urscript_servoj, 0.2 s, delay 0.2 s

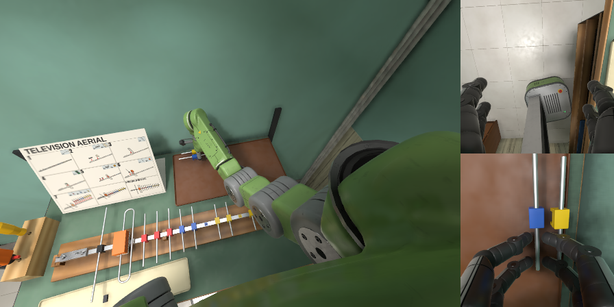R joints -9 33 0 70 137 122 159, 613 -123 31, 8 -1 -100, 97 -21 8, 11, tips 19 -13 147, 18 14 147, -18 14 147, -18 -14 147. L joints 100 -29 73 74 75 -164 138, 19 541 134, 0 0 -100, 96 -28 0, 126, tips 18 74 147, 18 -74 147, -18 -74 147, -18 74 147. Torso joints 789. Base. Head -25 55. Camera 97 -29 765, 52 -24 -82, -42 -91 0
servoj([-0.1489, 0.5768, -0.0070, 1.2194, 2.3851, 2.1240, 2.7703]) # right
rq_move(232) # right
set_thumb([0.019, -0.013, 0.147]) # right
set_index([0.018, 0.014, 0.147]) # right
set_middle([-0.018, 0.014, 0.147]) # right
set_ring([-0.018, -0.014, 0.147]) # right
servoj([1.7512, -0.5065, 1.2814, 1.2912, 1.3050, -2.8691, 2.4093]) # left
rq_move(0) # left
set_thumb([0.018, 0.074, 0.147]) # left
set_index([0.018, -0.074, 0.147]) # left
set_middle([-0.018, -0.074, 0.147]) # left
set_ring([-0.018, 0.074, 0.147]) # left
set_torso([0.789])
set_base([0.000, 0.000, 0.0000])
set_head([-0.4359, 0.9611])

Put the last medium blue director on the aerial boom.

servoj([-0.1494, 0.5750, -0.0071, 1.2213, 2.3862, 2.1228, 2.7708]) # right
rq_move(253) # right
set_thumb([0.019, -0.007, 0.147]) # right
set_index([0.018, 0.009, 0.147]) # right
set_middle([-0.018, 0.009, 0.147]) # right
set_ring([-0.018, -0.009, 0.147]) # right
set_base([0.000, 0.000, -0.0002])
